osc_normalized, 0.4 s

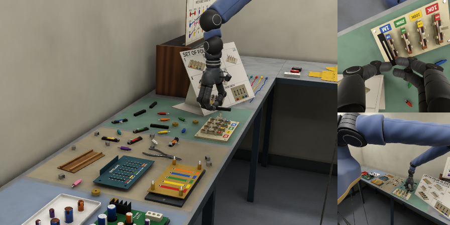R 406 -635 914, -3 3 -100, 82 57 -1, 3, tips 0 -15 158, 15 13 160, -15 8 159. Base. Camera 902 998 1465, -18 -93 -32, -98 18 2

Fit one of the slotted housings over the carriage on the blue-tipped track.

[-0.004, -0.015, -0.010, 0.000, 0.000, 0.000, 1.00, 0.000, 0.000, 0.000, 0.000, 0.000, 0.000, 0.000, 0.000, 0.000, 0.000, 0.000, 0.000]
